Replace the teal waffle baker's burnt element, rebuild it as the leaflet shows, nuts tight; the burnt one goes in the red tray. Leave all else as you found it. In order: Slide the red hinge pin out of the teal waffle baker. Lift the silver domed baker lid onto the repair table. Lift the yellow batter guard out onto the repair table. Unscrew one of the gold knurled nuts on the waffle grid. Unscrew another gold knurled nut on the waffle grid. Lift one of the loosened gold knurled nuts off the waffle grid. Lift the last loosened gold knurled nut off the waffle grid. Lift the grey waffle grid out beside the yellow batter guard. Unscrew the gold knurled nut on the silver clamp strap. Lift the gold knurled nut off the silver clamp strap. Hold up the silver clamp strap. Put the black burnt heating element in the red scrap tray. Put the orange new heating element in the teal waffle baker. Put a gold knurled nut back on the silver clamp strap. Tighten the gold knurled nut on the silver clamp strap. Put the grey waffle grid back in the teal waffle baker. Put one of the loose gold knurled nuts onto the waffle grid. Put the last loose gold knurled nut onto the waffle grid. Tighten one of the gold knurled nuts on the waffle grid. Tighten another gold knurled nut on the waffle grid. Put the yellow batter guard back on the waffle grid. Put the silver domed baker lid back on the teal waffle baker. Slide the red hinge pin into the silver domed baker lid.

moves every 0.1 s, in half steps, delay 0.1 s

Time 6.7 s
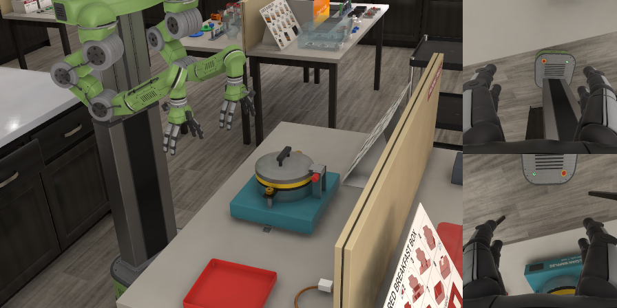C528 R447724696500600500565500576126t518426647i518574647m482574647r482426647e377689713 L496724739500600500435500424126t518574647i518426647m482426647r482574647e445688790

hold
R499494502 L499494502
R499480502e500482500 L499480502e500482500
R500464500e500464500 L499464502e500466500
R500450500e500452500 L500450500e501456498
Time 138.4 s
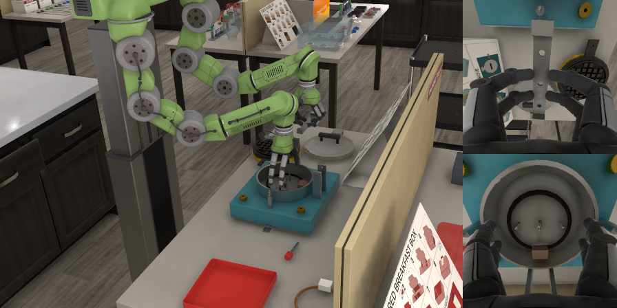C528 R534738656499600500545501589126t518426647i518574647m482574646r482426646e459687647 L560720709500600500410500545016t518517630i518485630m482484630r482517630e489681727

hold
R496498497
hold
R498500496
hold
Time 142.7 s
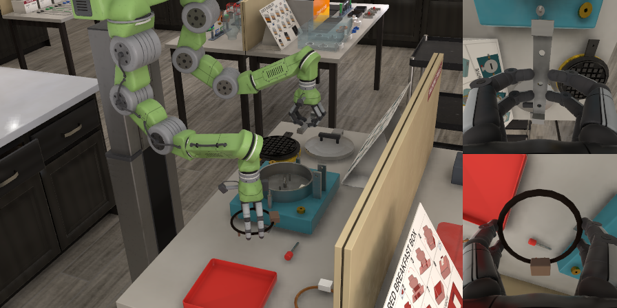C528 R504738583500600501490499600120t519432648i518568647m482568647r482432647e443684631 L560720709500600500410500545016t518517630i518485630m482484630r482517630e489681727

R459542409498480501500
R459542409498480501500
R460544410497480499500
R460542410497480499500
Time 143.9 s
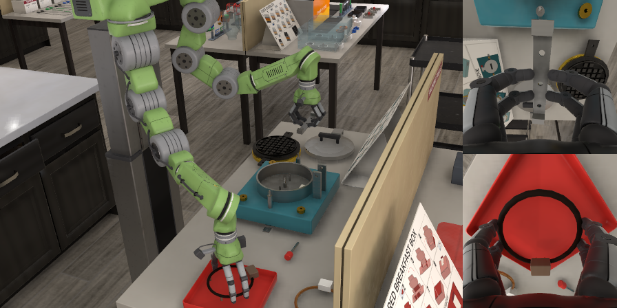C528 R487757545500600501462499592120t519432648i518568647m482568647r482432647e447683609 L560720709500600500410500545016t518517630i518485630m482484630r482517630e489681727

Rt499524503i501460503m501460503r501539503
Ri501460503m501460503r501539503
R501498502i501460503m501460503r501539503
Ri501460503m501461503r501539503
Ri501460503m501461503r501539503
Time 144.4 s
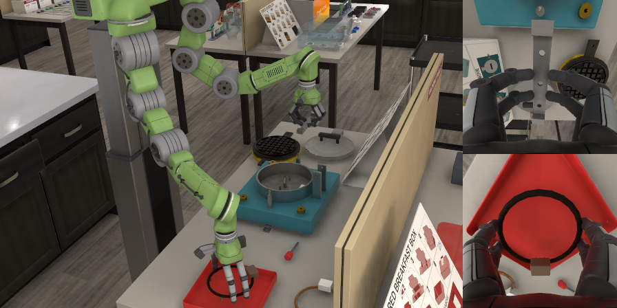C528 R487757545500600500462500592120t519432647i518568647m482568647r482432647e447683610 L560720709500600500410500545016t518517630i518485630m482484630r482517630e489681727

R499498503i501460503m501461503r501539503
Ri501460503m501461503r501539503
Ri501460503m501461503r501539503
R499502503i501460503m501461503r501539503
R499512503i501460503m501461503r501539503
R499522503i502460503m502461503r502539503
R498528501i502460503m502461503r502539503
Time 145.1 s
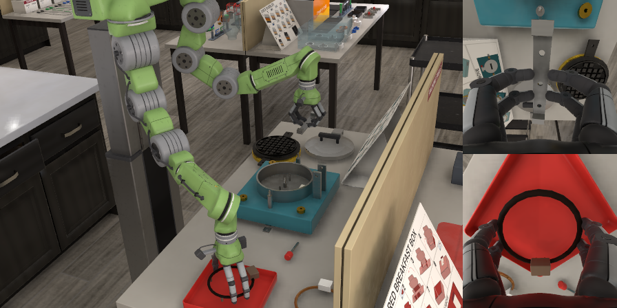C528 R487758545500600500462500592120t519432647i518568647m482568647r482432647e447683610 L560720709500600500410500545016t518517630i518485630m482484630r482517630e489681727

R498528501i502460503m502461503r502539503
R498524501i502460503m502461503r502539503
R499516503i502460503m502461503r502539503
Ri502460503m502461503r502539503
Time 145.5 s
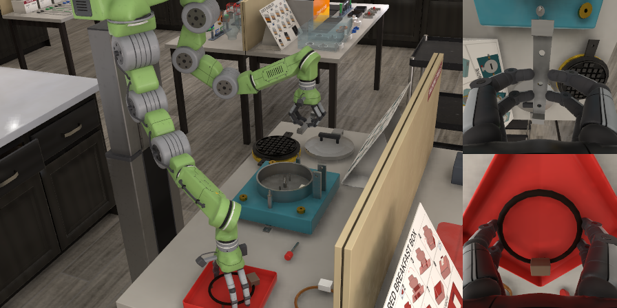C528 R487764545500600501462499592120t519432647i518568647m482568647r482432647e448684609 L560720709500600500410500545016t518517630i518485630m482484630r482517630e489681727

Ri502460503m502461503r502539503
Ri502460503m502461503r502539503
Ri502460503m502461503r502539503
Rt499512503i501480504m501480504r501520504
Rt500499500i500500501m500500501r500500501
R498496501i500501500m500501500r500499500
Rt500499500i500501500m500501500r500499500
R498492501t500499500i500501500m500501500r500499500
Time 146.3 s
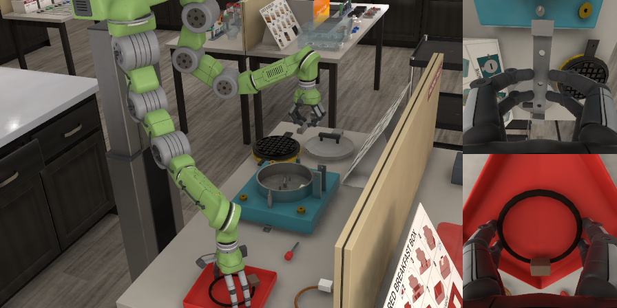C528 R487765545500600500462500592124t519430647i518570647m482570647r482430647e448685609 L560720709500600500410500545016t518517630i518485630m482484630r482517630e489681727

R498482501t500498500m500502500r500498500
R499468503t500498501i500501501r500498501
R503456505500496500500m500501501
R512458514500488500500t500499500i500501500m500501500
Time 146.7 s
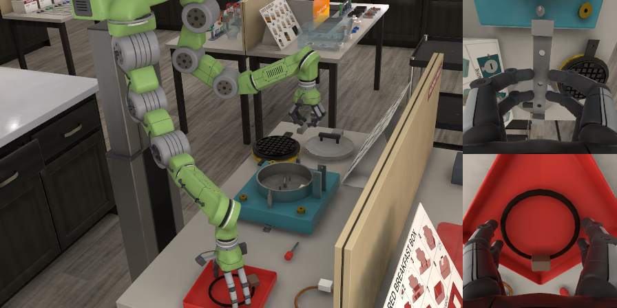C528 R487762545500600500462500592126t519428647i518572647m482572647r482427647e447684609 L560720709500600500410500545016t518517630i518485630m482484630r482517630e489681727

R524472526500480500500i500501499r500500499
R538488541500468500500r500500499
R554494554500454500500i500502499r500499499
R564496562500444500500m500501500
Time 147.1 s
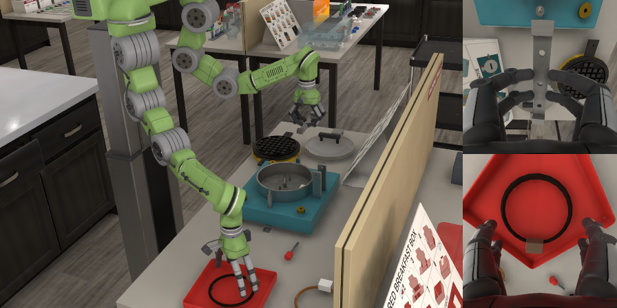C528 R492756550500600500449500586126t519427647i518572647m482573647r482427647e448684612 L560720709500600500410500545016t518517630i518485630m482484630r482517630e489681727

R568496569501440502500
R564498566503444501500
R557496556502452499500
R541498542501464497500
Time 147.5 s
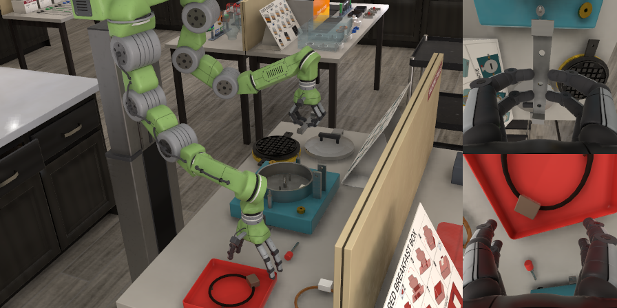C528 R506755563499600500419499558126t519427647i518574647m482574647r482426647e452683617 L560720709500600500410500545016t518517630i518485630m482484630r482517630e489681727

R525498528501476497500
R512500516502488499500
hold
hold
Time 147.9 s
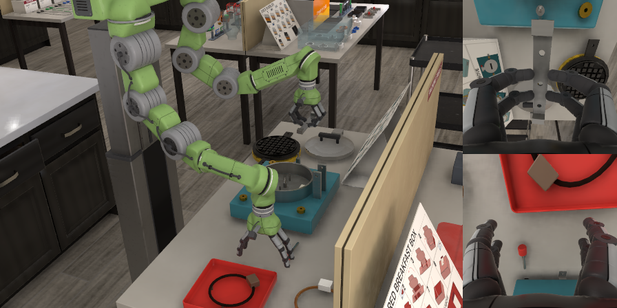C528 R513755569500600500409500541126t519427647i518574647m482574647r482426647e455683619 L560720709500600500410500545016t518517630i518485630m482484630r482517630e489681727

hold
R498498501
hold
B503499500
B511495500
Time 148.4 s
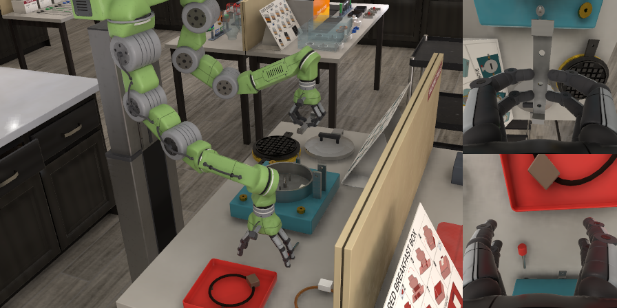C528 R513755570500600501409499541126t519427647i518574647m482574647r482426647e455683619 L560720709500600500410500545016t518517630i518485630m482484630r482517630e489681727

B522490500
R502502495500498500500 B533485500
B542481499
B548478499
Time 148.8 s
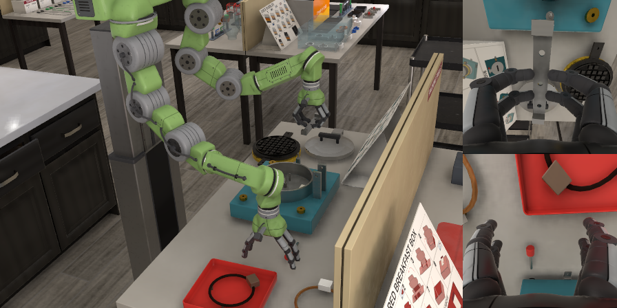C528 R518754564500600500409500541126t519427647i518574647m482574647r482426647e461683612 L565720703500600499410501545016t518517630i518485630m482484630r482517630e495681720

B549477500
B547479500
R496496504 B541481500
B533485499
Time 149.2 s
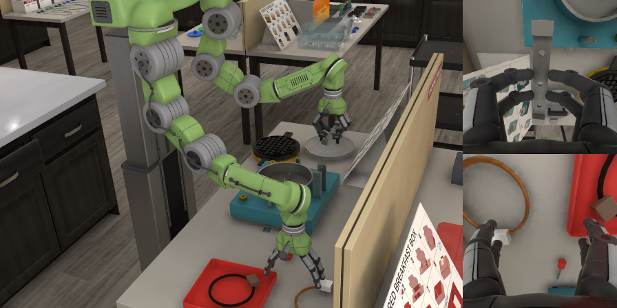C528 R533756545499600501408499540126t519427647i518574647m482574647r482426647e474683595 L581721683500600500411500545016t518517630i518485630m482484630r482517630e509681703

B523490500
B511495500
hold
hold
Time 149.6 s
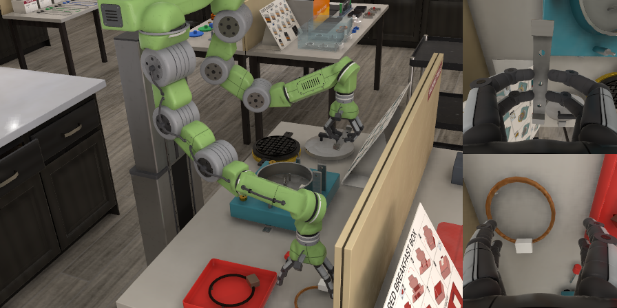C528 R540755536500600501409499540126t519427647i518574647m482574647r482426647e481683586 L587720675500600500411500545016t518517630i518485630m482484630r482517630e515681694

hold
hold
hold
hold
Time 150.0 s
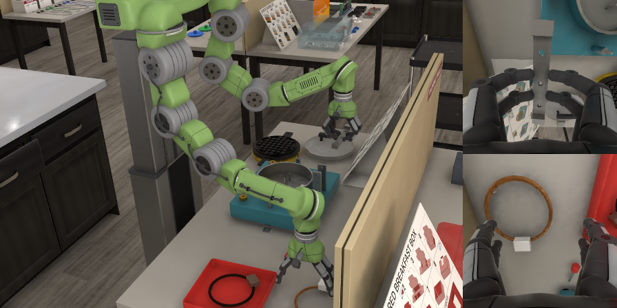C528 R539755537500600500409500540126t519427647i518574647m482574647r482426647e481683586 L586720676500600500411500545016t518517630i518485630m482484630r482517630e516681694

hold
hold
hold
hold
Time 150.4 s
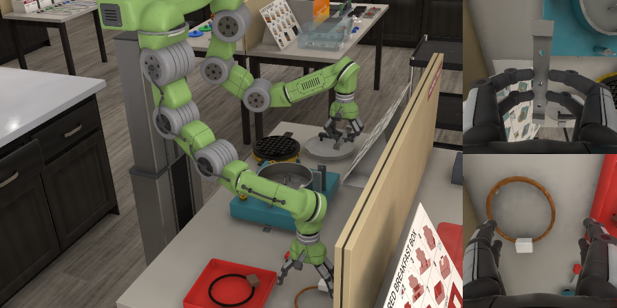C528 R540755536500600501409499540126t519427647i518574647m482574647r482426647e481683586 L587721675500600500411500545016t518517630i518485630m482484630r482517630e516681694

R505500493
R515502481
R525510470500502500500
R529520463
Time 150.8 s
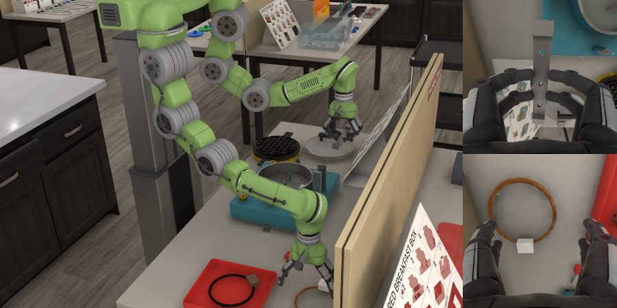C528 R541755535500600500409500540126t519427647i518574647m482574647r482426647e483682584 L587720676500600500411500545016t518517630i518485630m482484630r482517630e516681694

R521530471499502498500
R510536484
R503536496
R500526500
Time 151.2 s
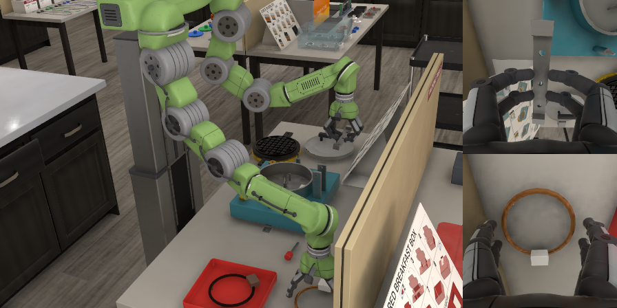C528 R546762529499600501409499542126t519427647i518574647m482574647r482426647e490680578 L587720675500600500411500545016t518517630i518485630m482484630r482517630e516681694

hold
R498502501
hold
hold
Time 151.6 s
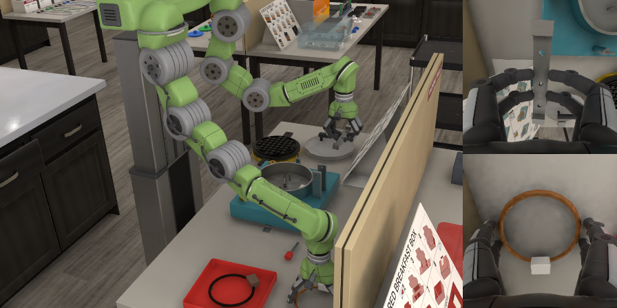C528 R546765529500600500409500542126t519427647i518574647m482574647r482426647e490680577 L587720676500600500411500545016t518517630i518485630m482484630r482517630e516681694

hold
hold
R496500502
hold
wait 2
